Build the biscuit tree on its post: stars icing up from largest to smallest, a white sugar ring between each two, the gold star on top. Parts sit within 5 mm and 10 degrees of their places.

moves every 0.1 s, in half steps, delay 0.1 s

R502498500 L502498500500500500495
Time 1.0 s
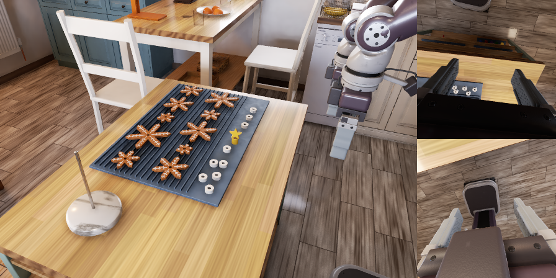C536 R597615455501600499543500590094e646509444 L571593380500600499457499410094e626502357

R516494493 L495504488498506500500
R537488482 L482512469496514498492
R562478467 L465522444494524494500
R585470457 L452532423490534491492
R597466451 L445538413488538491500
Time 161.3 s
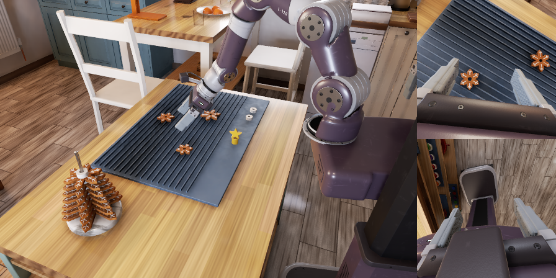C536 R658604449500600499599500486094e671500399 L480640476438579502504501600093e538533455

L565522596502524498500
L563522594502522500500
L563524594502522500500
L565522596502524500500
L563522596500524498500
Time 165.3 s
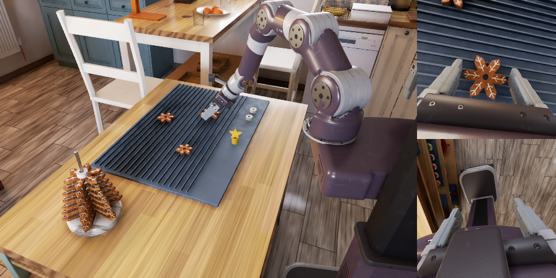C536 R658604450500600499599500486094e671500399 L500658521443579523537500593082e548552476

L459436436498484500500
L444442419500480500500
L439448411500478500500
L439452407498478502500
L439454407498478502500
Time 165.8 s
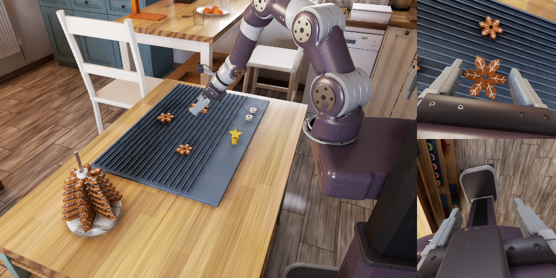C536 R658604449500600499599500486094e671500400 L486643502440579514522500598082e542538464

L439454407498478500500
L439452407500476500500
L439452405500476502500
L439452407498478502500
L439452407498478500500
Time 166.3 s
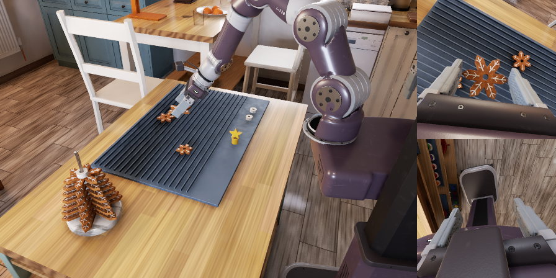C536 R658604449500600499599500486094e671500400 L470632478438579502503500600082e535529451

L439452407498478500500
L439452407500476500500
L441452407500476502500
L441450409500478502500
L441450409498478500500
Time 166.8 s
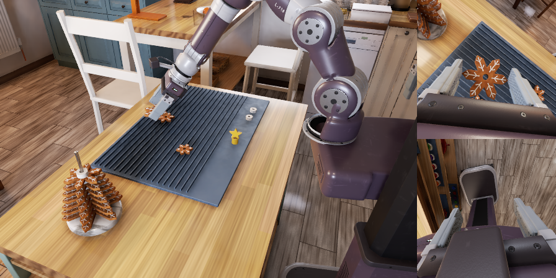C536 R658604449500600499599500486094e671500399 L454620455439579490483499599082e530523438

L441452409498478500500
L441456409498478502500
L441460409500478502500
L439464407500478500500
L437472404500480500500
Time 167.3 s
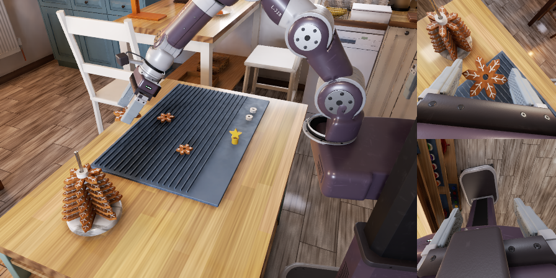C536 R658604449500600499599500486094e671500399 L438609431443579478464500593082e524522428

L437478404500480502500
L437486404498480502500
L439490409498482502500
L448494423500486502500
L463496444500490502500
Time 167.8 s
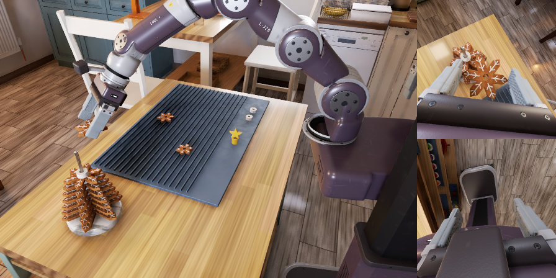C536 R658604449500600499599500486094e671500399 L422607408447579469450500586082e514530419

L482498469498494502500
hold
hold
hold
hold
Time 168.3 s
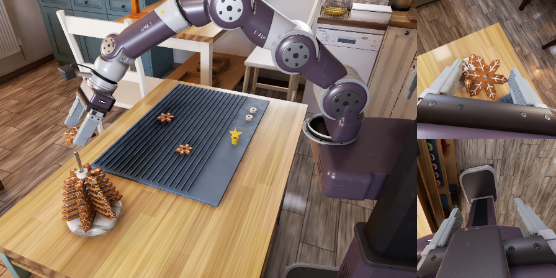C536 R658604449500600499599500486094e671500399 L419607404448579467447500585082e512532418

hold
L502498502
hold
L502498502
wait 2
L503498490
L503500478
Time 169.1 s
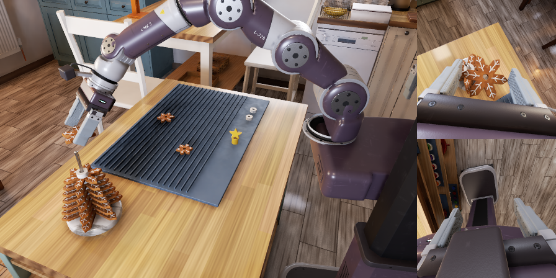C536 R658604449500600499599500486094e671500399 L419607404448579467447500585082e512532417

L504502468
L504504466
L504504468
L504504472
L503504478
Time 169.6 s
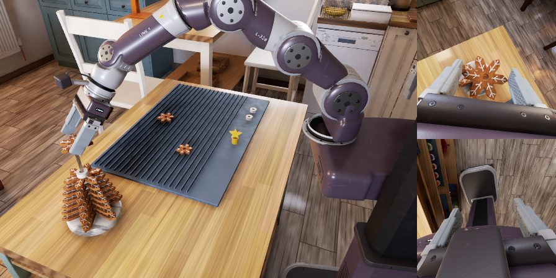C536 R658604449500600499599500486094e671500399 L419608395448579467447500585082e512532413

L503508486
L502512494
L502516498
L502522500
L502532500
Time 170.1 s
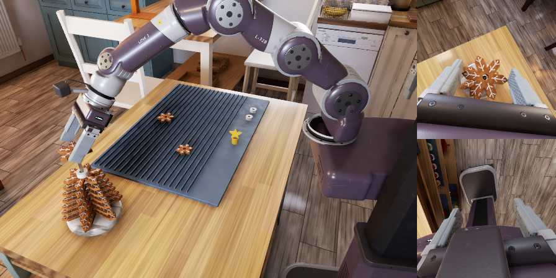C536 R658604449500600499599500486094e671500399 L419612393448579467447500585082e511534412

L502548500
L502556500
L502546500
L502530500
L502514500
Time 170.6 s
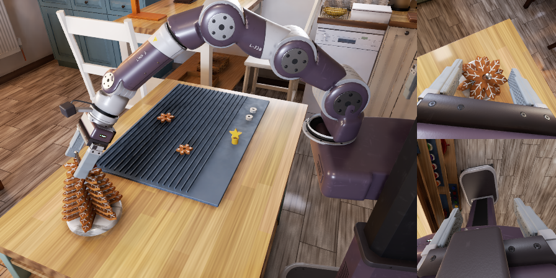C536 R658604449500600499599500486094e671500399 L419624393448579467447500585082e507540412

L502510500
L502506500
L502504500500500500511
hold
hold
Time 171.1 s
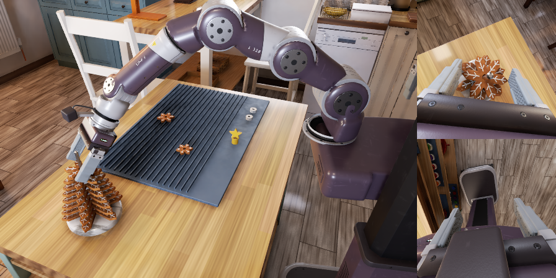C536 R658604449500600499599500486094e671500399 L419626393448579467447500585093e507541412

hold
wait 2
L519482511
L539466524
L562460541
L581468559500504500493
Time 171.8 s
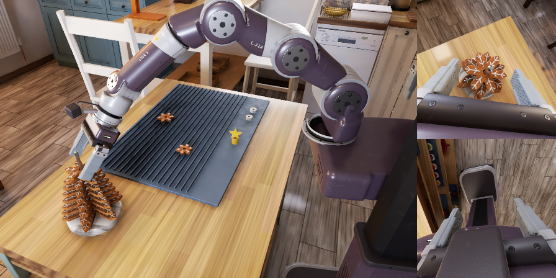C536 R658604449500600499599500486094e671500399 L424622396447579467447500585093e512534415

L588484571500508500500
L588500579500512498489
L586508581500514498500
Re500502500 L586510583500514498494e540470536
L586510583500514500500e540474538
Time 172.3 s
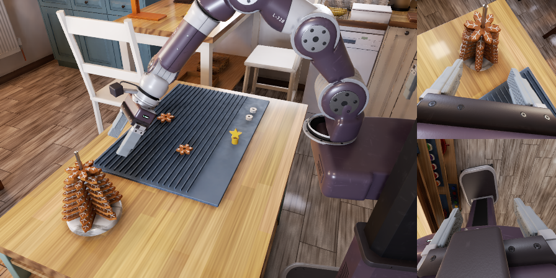C536 R658604449500600499599500486094e671500399 L446620415444578472456500590074e525523423

L586510583500516500495
L586510583500516498500
L586510583502516498496
L586512583502514498500
L586514583500514498497
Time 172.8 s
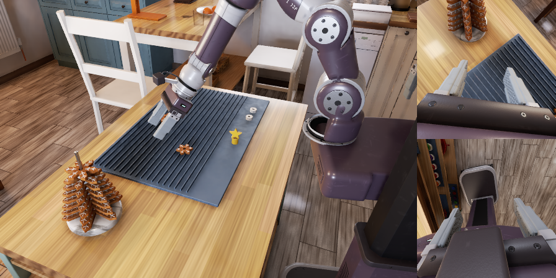C536 R658604449500600499599500486094e671501399 L467623436441578480468500595065e536519433

L586516583500516498500
L586518583502516498497
L584518581502516500500
L584520581500516500496
L584522581500516498500
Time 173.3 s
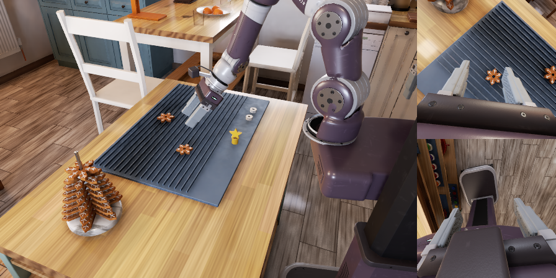C536 R658604449500600499599500486094e671501399 L489627457439578488481500598055e547520445

L586526581500514498496
L584528581502514498500
L584528581502516498495
L584530581502516498500
L584532581500516500494
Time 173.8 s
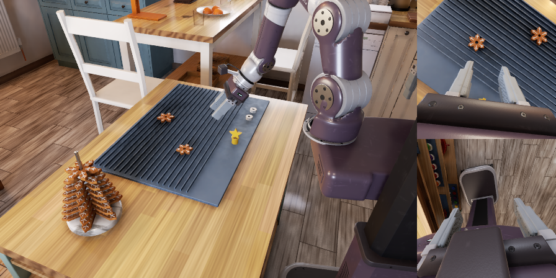C536 R658604449500600499599500486094e671501399 L510634478438579496494500600046e558525458

L584534579500516500500
L584536579500516498497
L582536579502514498500
L582534579502514498500
L584534579502516498500
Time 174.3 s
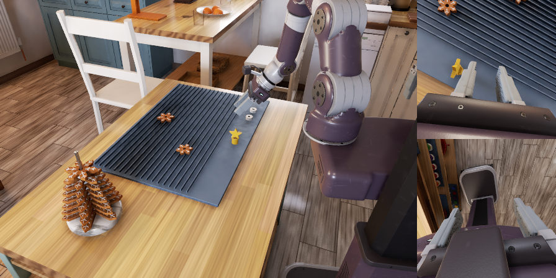C536 R658604449500600499599500486094e671501399 L531644498438578504507501600037e572535471

L580536579500516498500
L560544573500514498500
L534548568502512498500
L499546548502508500500
L473536525
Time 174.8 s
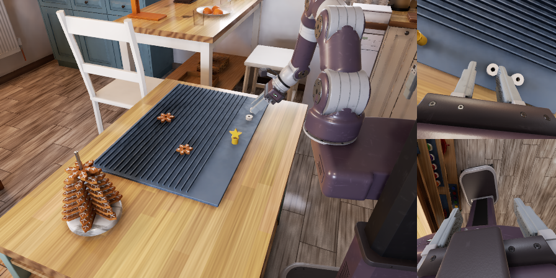C536 R658604449500600499599500486094e671501399 L545655517439579511518501598037e580549481

L474520507
L490506501502502498500
hold
L502498498
L500500498
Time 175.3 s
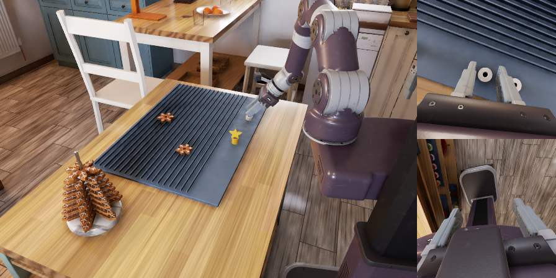C536 R658604449500600499599500486094e671501399 L541659519440579512520500598037e577551482

L494510500
L488520501
L490524499
L496520500
L500510498
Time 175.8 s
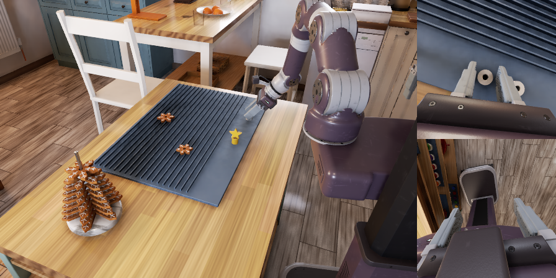C536 R658604449500600499599500486094e671501399 L539663520440579512520500598037e576555483

L500502498
hold
L500498500500498500488
hold
hold
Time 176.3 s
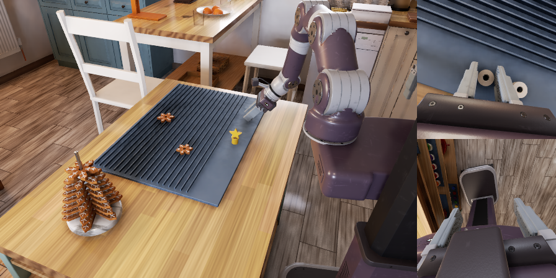C536 R658604449500600499599500486094e671501399 L539664520440579511519500598027e576556483

hold
L500498496500500500497
hold
L500498496
L500498496
